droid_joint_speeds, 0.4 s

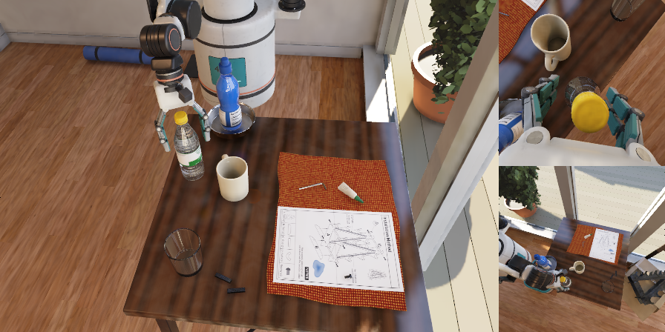R joints 7 34 161 10 75 -36, 556 -20 134, 27 14 -95, 47 -88 0, 92. Torso joints 350. Camera 1259 294 853, -65 -14 -75, -16 99 -5

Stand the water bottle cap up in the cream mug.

[0.00, 0.00, 0.00, 0.00, 0.00, 0.00, 0.55, 0.000]
